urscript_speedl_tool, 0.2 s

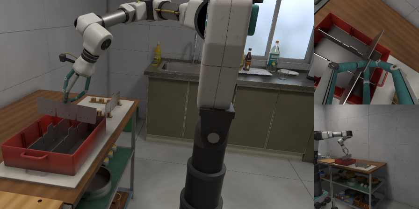R -339 355 908, -49 87 11, 13 -5 99, 0, tips 0 -6 198, 2 3 199, -5 2 199. Base. Camera 551, 2 36 93, 100 -6 0

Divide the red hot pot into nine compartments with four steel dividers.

speedl(in_tool([-0.002, 0.002, 0.017, -0.09, 0.03, -0.10]), a=5)
rq_move(190)
set_thumb([0.000, 0.000, 0.000])
set_index([0.000, 0.000, 0.000])
set_middle([0.000, 0.000, 0.000])
set_base([0.000, 0.000, 0.00])
